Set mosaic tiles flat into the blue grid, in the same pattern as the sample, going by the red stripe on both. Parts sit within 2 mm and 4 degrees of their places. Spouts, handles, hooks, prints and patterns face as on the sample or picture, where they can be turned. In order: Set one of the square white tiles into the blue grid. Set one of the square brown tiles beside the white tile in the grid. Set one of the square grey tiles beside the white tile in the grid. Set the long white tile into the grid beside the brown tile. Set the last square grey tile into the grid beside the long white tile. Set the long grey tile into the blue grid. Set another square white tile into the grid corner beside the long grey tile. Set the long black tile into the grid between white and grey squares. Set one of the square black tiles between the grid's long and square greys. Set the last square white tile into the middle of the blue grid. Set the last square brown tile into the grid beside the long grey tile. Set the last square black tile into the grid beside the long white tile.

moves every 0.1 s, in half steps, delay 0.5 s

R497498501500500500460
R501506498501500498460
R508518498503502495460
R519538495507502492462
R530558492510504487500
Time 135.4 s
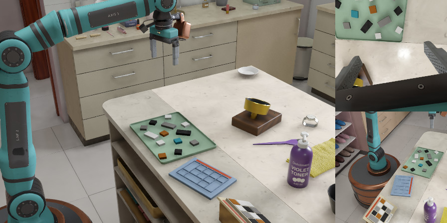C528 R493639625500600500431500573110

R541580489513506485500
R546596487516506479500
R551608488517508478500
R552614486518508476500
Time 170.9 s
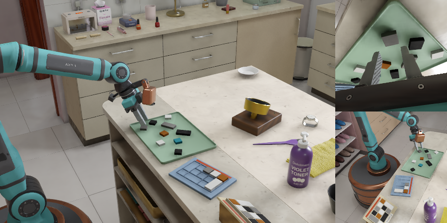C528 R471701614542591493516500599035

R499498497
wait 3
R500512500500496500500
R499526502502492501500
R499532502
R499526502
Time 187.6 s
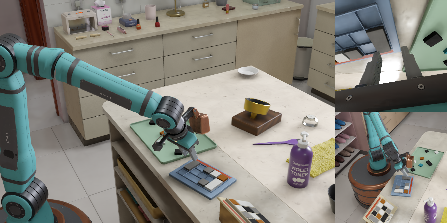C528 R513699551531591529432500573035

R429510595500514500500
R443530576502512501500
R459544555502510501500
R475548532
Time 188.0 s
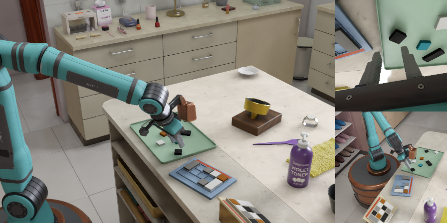C528 R501695568534591526439500579035

R487544515500504500500
R493534505
R496524502
hold
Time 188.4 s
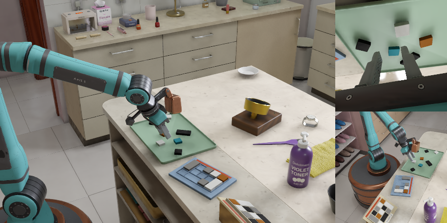C528 R491697581535591523445500584035

hold
R498500499
hold
hold
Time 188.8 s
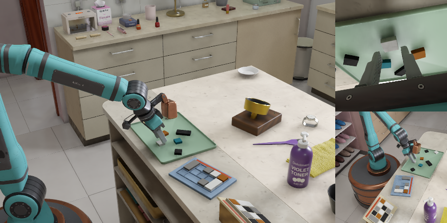C528 R488704585536591522448500585035

R497498501500500500492
hold
R497498501500500500492
R498498499
hold
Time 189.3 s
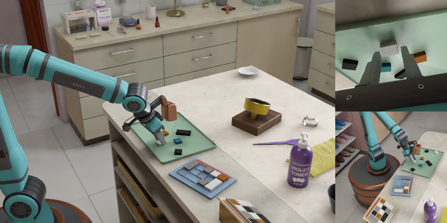C528 R488706585536591522448500585035

hold
R498492499500500500492
R498480499
R501468489500498500500
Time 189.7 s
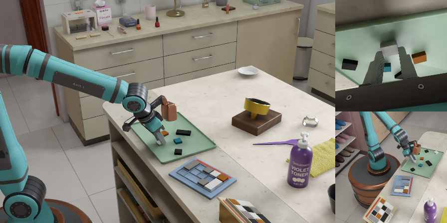C528 R488706586536591522448500585026

R507456476500494500500
R517454454500492500500
R528456431500490500500
R536464410500488500500
R544472391500486500500
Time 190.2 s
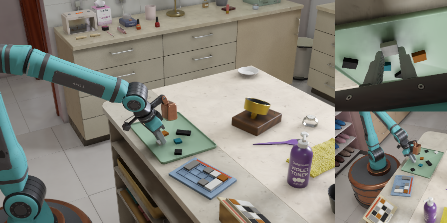C528 R488705585535591522448500585026

R547482382500486500500
R548490376500486500500
R547496377498486499500
R545502385498486499500
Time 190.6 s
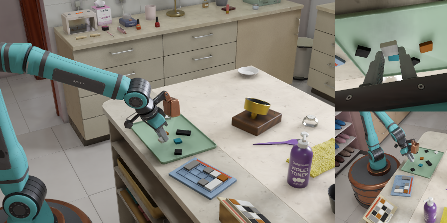C528 R492697576534591524443500582026

R540508398498488499500
R534514413500490500500
R525520432500492500500
R516524452500492500500
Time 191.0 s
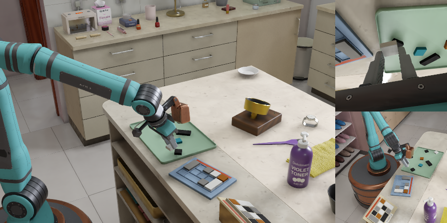C528 R500696559532591527437499578026

R507520472
R503512486
hold
hold
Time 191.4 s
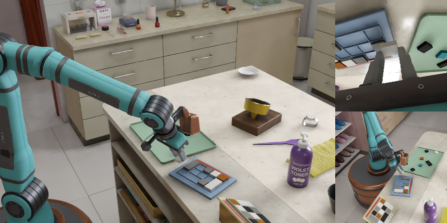C528 R506697543530591529432499573026

hold
hold
R497506501
R497516501
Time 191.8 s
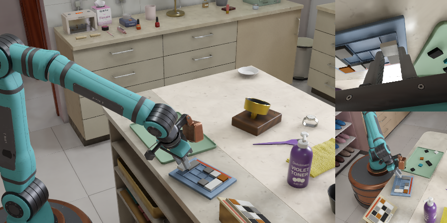C528 R508701538529591530430499571026

R497522501
R497522501
hold
hold
hold
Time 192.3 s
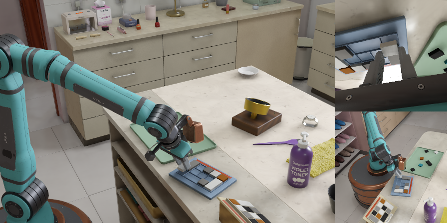C528 R508701538529591530430499571026

R497500501498500499510
R497500501498500499509
hold
hold
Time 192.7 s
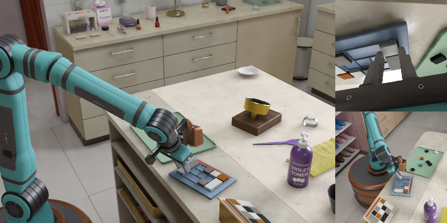C528 R508705538529591530430499571026

R498494499
R497484501500502500500
R497474505500504500500
R498466520501512498500
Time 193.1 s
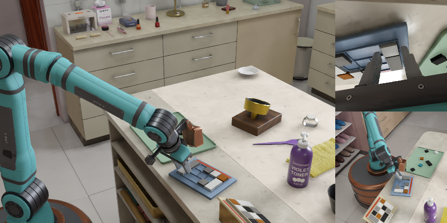C528 R508705538530591529430500571035

R500464539501520498500
R503466564501530498500
R502468584501536498500
R504474601501542498500
R504476613501546498500
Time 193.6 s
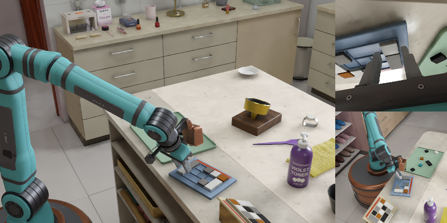C528 R508704538530591529431500572035

R503480619501550498500
R504482622501550498500
R504486622501550498500
R504488622501552498500
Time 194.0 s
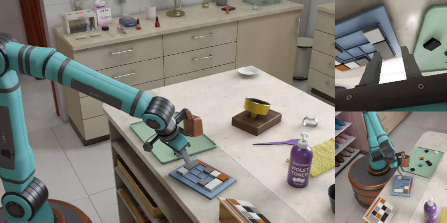C528 R509699547534591524441500581035

R503494624502552497500
R503498624502552497500
R502506617502548497500
R503514608501546498500
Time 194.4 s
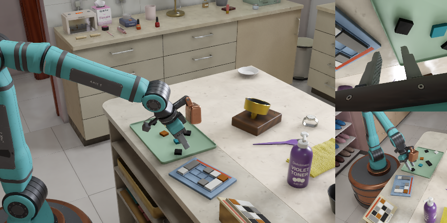C528 R510695568540591513468501595035

R501528586501540498500
R500540564501534498500
R499546538501524498500
R498544520
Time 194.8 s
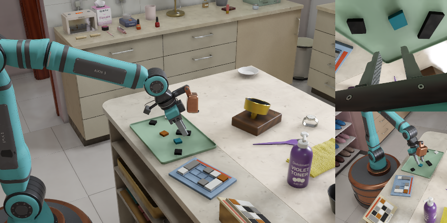C528 R511695587543590501497501600035

R497532505
R497522501502504501500
R497512501
hold
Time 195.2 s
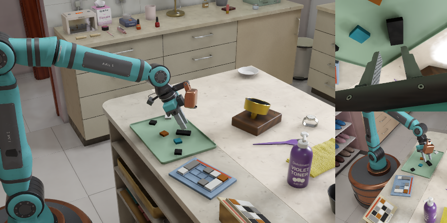C528 R511699600543590492517501599035

R497502501500500500500
hold
R498498499
hold
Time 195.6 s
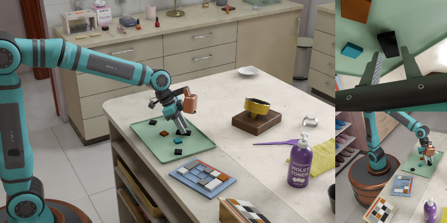C528 R511705602543590490523500597035

R498496499500500500492
hold
R497496501500500500492
hold
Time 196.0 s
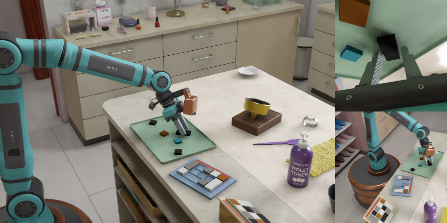C528 R511707603542590490523500597035

R497498501501500498492
hold
R498492499
R498480499
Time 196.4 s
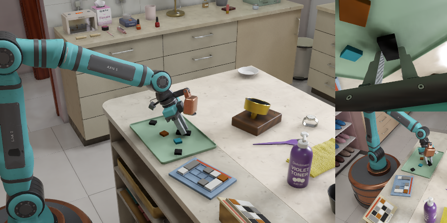C528 R511706602542590490523500597026

R498468487500504500500
R499458469500508500500
R501458445500514500500
R504460421498518499500
R505466399498522499500
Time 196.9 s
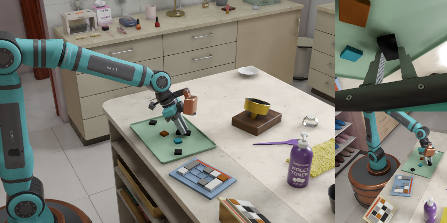C528 R511706603543590490523500597026

R505472383498526499500
R506478372500528500500
R506482365500528500500
R507488363497528501500
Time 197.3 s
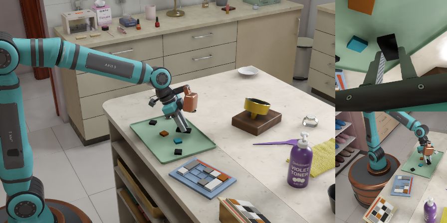C528 R512700597542590488528499596026

R505490362498528499500
R507496363498528499500
R505498362498528499500
R506504365498528499500
